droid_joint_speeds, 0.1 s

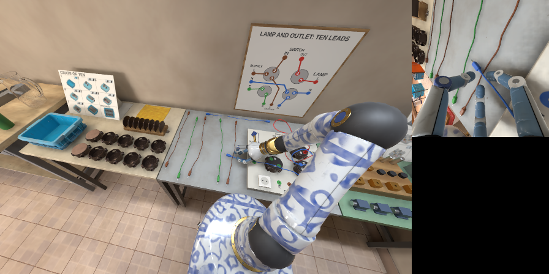R joints 30 34 17 125 54 40 39, 446 68 49, 12 65 -75, -16 -74 -66, 23, tips 0 -19 147, 17 10 146, -17 9 147. Torso joints 518. Base. Head 12 52. Camera 15 166 716, 61 12 -78, 20 -98 0

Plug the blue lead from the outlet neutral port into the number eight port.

[-0.01, 0.04, 0.00, -0.01, 0.01, -0.02, -0.02, 0.83, 0.000, 0.000, 0.000, 0.000, 0.000, 0.000, 0.000, 0.000, 0.000, 0.000, 0.000, 0.000, 0.00, 0.00, 0.00]
